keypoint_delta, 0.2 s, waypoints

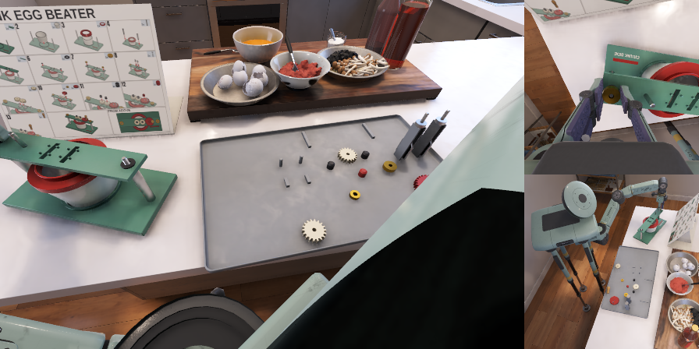R -502 271 329, 0 100 -1, 100 0 -6, 27. Base. Head -40 50. Camera 422, 0 77 64, 100 0 0

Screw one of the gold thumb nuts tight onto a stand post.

R502500500515500516484500484 B500500500
